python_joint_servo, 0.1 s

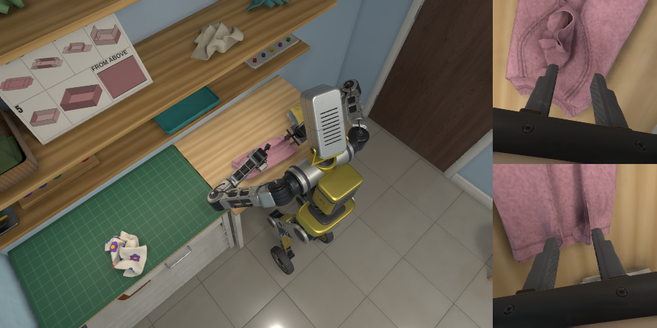R joints 93 44 -120 133 -135 66 6, 371 -134 826, 40 8 -91, 91 9 41, 38. L joints 54 47 -75 134 -133 89 -5, 351 123 836, 31 -10 -95, -95 -9 -30, 38. Torso joints 375. Base. Camera -327 630 2303, 42 -28 -86, -59 -81 -3
right.servo_j([1.616, 0.770, -2.097, 2.317, -2.358, 1.157, 0.103])
right.gripper.move(0.038)
left.servo_j([0.937, 0.818, -1.303, 2.333, -2.314, 1.550, -0.090])
left.gripper.move(0.038)
torso.move(0.375)
base.move(0.000, 0.000, 0.000)

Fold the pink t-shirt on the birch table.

right.servo_j([1.651, 0.773, -2.088, 2.329, -2.290, 1.161, 0.048])
left.servo_j([0.957, 0.797, -1.273, 2.324, -2.241, 1.589, -0.057])
